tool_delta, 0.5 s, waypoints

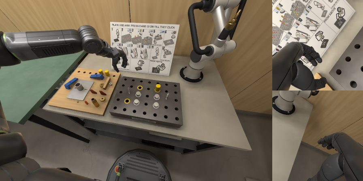R 469 253 102, 0 100 0, 37 0 93, 96, tips 15 -12 123, 21 106 124, 4 106 125, -13 107 122, -28 104 102. L -100 363 435, 0 100 0, -57 0 -82, 35, tips 14 -22 124, 24 -72 125, 7 -72 125, -10 -40 65, -21 -39 59. Base. Head 12 44. Camera 494, -3 80 60, 100 3 0

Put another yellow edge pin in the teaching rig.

R500500500500500500500t500500500 L380517523499499480499t500500500i500499500m500500500r500500501l500500500 B500500500 E497499
